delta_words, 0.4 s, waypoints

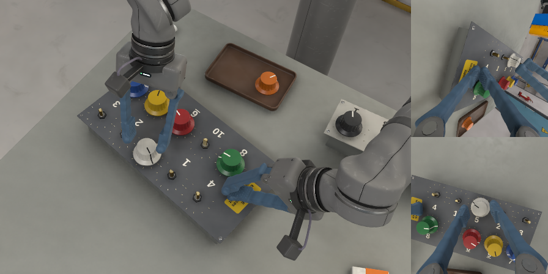R -79 709 424, -10 94 -33, -95 0 31, 44. L 70 750 349, -64 70 32, -62 -71 32, 0. Camera 815, 3 86 51, 100 -3 0

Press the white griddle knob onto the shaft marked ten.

R left 1 down 23 near 2 tipnear 1 ccw 2 L right 1 down 17 away 1 tipright 1
